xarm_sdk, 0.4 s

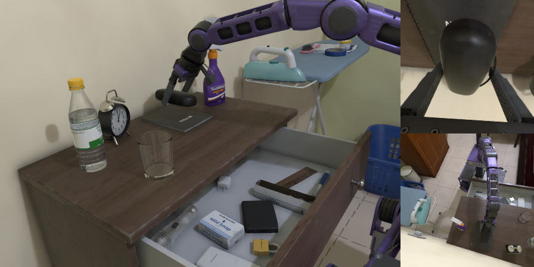R 282 -776 944, 3 -57 -82, 100 7 -1, 74. Camera 929 12 1271, -63 -66 -41, -70 71 -6
arm.set_servo_cartesian([282.1, -776.2, 943.6, -179.5, 34.8, 94.5])
arm.set_gripper_position(789)

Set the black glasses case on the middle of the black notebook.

arm.set_servo_cartesian([268.2, -790.4, 903.2, -179.5, 34.8, 95.5])
arm.set_gripper_position(723)
